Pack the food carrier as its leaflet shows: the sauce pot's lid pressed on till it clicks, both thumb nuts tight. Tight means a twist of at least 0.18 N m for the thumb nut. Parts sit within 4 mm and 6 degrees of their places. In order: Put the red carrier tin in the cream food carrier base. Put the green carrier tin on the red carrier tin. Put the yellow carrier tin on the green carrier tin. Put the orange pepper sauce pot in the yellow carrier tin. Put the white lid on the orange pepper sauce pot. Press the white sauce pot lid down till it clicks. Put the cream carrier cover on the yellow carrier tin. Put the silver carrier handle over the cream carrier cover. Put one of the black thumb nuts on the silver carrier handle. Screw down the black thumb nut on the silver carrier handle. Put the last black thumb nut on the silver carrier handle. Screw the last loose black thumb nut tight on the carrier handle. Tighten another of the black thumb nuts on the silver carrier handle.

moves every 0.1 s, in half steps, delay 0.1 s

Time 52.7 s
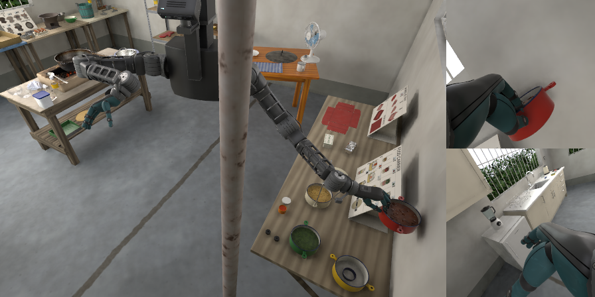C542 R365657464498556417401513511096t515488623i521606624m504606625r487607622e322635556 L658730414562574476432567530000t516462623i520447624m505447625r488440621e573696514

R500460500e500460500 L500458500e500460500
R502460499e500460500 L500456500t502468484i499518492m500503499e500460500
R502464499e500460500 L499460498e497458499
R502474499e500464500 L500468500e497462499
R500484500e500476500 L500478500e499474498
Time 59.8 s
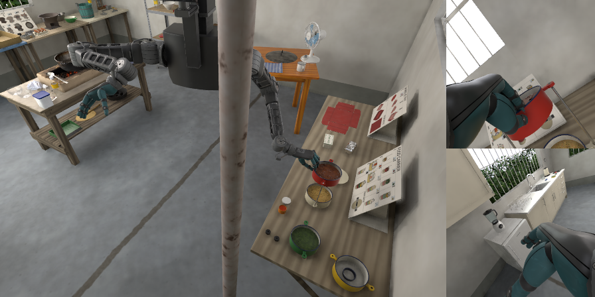C542 R365646464498556417401513511096t515488623i521606624m504606625r487607622e322623556 L611754492557579476429562535000t516460623i521446625m505447625r488441620e557686589

L503570501
L503574501
L503574501
L502570499
L503562501
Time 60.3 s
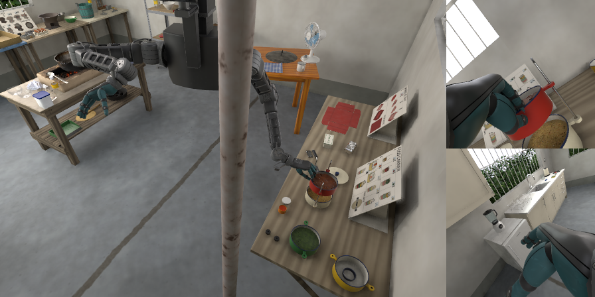C542 R365646464498556417401513511096t515488623i521606624m504606625r487607622e322623556 L611776492557579476430562535000t516460623i522446625m505447625r488441620e555694579

L503546501
L503526501
L503510501
hold
hold
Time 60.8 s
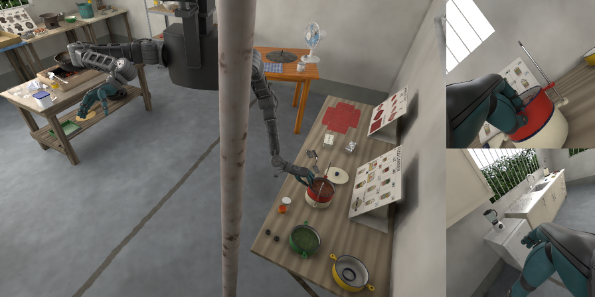C542 R365646464498556417401513511096t515488623i521606624m504606625r487607622e322623556 L610784492557579476430562535000t516460623i522446625m505447625r488441620e554697574

L502498499498500501500t501479491i498515493m500503498r500504498
Lt500493497i499505498m500501499r500501499
L503498501t500501500i501499500m500499500r500499500
Lt500503500i501497500m500497500r500497500
Lt500504500i501496500m500495500r500495500
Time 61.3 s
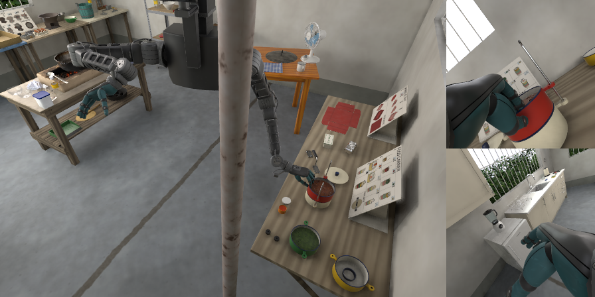C542 R365646464498556417401513511096t515488623i521606624m504606625r487607622e322623556 L611783492556579476429561535004t516463623i522444625m504445625r488439620e554696574

Lt499517501i500482500m500485501r500483501
Lt499519501i500485500m500484501r500487501
Lt499512501r500494501
Lt500502500r499502500
hold
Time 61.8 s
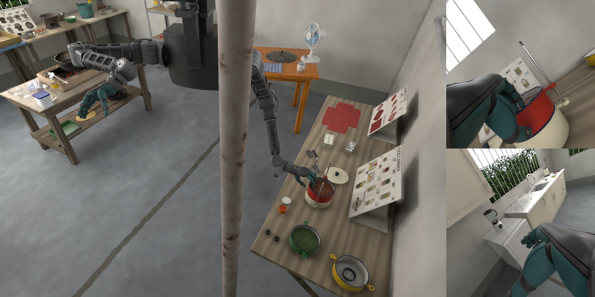C542 R365646464498556417401513511096t515488623i521606624m504606625r487607622e322623556 L611783492557579475429562535037t515480624i522428625m504428625r488426621e554696574

L500496500
L497474499
L492450502
L468436512
L446436522e491470558
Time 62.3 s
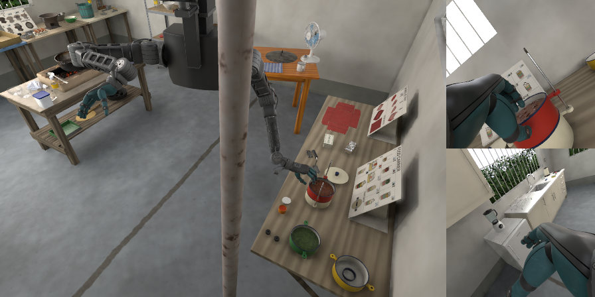C542 R365646464498556417401513511096t515488623i521606624m504606625r487607622e322623556 L608774493557579476429562535036t515479624i522428625m504428626r487427621e553693581

L439450524e507466546
L450466521e512472532
L472482511502500499500
L489494504
hold
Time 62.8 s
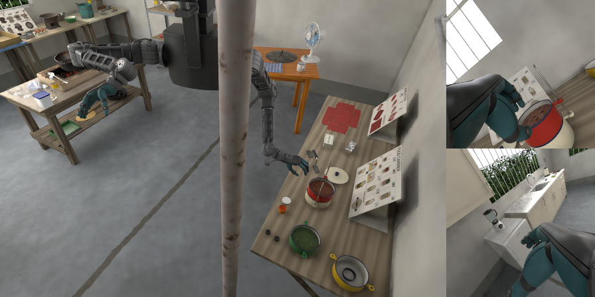C542 R365646464498556417401513511096t515488623i521606624m504606625r487607622e322623556 L598766497557579476429561535036t515479624i522428625m504428626r487427621e554688589

hold
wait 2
L500502500
L498502501
hold
hold
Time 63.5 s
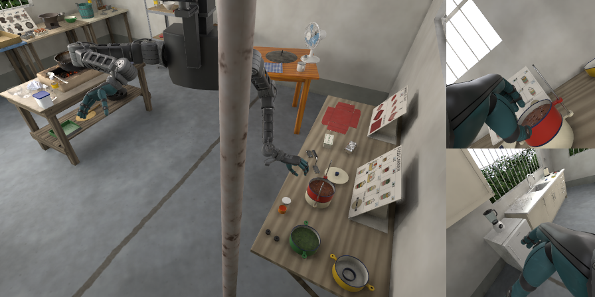C542 R365646464498556417401513511096t515488623i521606624m504606625r487607622e322623556 L598766497557579476429562535036t515479624i522428625m504428626r487427621e554688589

hold
L494488475500498500500t500497500i499501500m500501499
L484472446497494499500t500491499i499504500m500503499
L476458420497492497500t500497500i500501500m500501500
L470454409499490498500t500502500
L468450403499488498500e482542432
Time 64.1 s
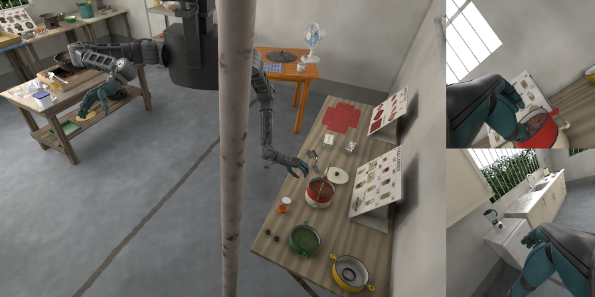C542 R365646464498556417401513511096t515488623i521606624m504606625r487607622e322623556 L593759482559578479428563530030t515475624i521430625m504429625r487427621e550695581

L470450401497488497500
L471454398499490496500
L469458399499490498500
L468462397497490499500
L468466395497490497500
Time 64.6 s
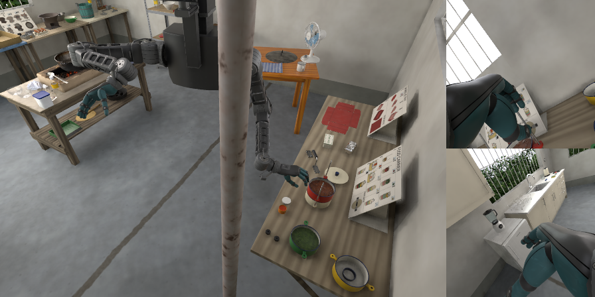C542 R365646464498556417401513511096t515488623i521606624m504606625r487607622e322623556 L585747455563576484427565522033t515477624i521429625m504429625r487427621e543705557

L467472393499488496500e475516384
L467476393499488498500e483504377
L469480392497490499500e487492376
L470482396497490499500e477484379
L474486414499490498500
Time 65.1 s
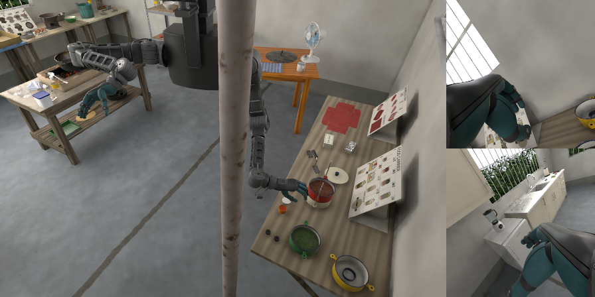C542 R365646464498556417401513511096t515488623i521606624m504606625r487607622e322623556 L577741430566574488427567514033t515477624i521429625m504429625r487427621e537705525

L479488435499494498500
L489494466500498500500
hold
hold
hold
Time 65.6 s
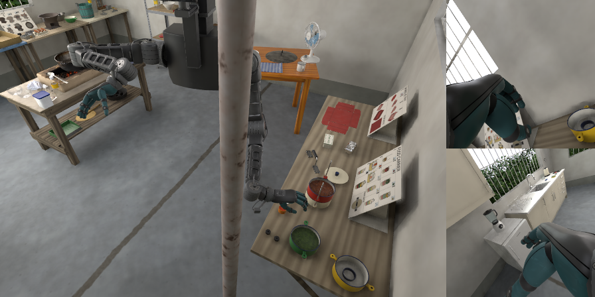C542 R365646464498556417401513511096t515488623i521606624m504606625r487607622e322623556 L574739418567574491427567511033t515477624i521429625m504429625r487427621e534703514

hold
R500506500 L500506500
R500516500e500516500 L500518500e502516499
R500530500e500530500 L500530500e502532499
R500540500e500540500 L501540502e500542500
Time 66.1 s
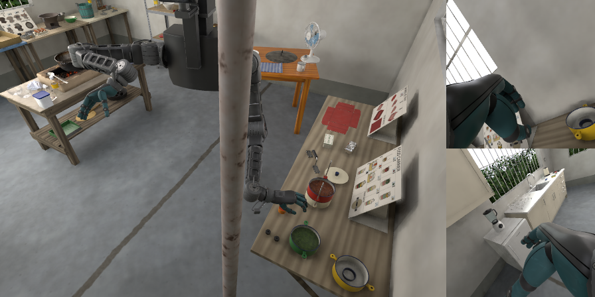C542 R365650464498556417401513511096t515488623i521606624m504606625r487607622e322626556 L573743418567574491427567511033t515477624i521429625m504429625r487427621e534706514

R500546500e500544500 L500546500e497540499
R500550500e500544500 L500550500e497540497
R500546500e500542500 L500546500e499540498
R500542500e500540500 L500542500e500540500
R500542500e500540500 L500540500e500540500
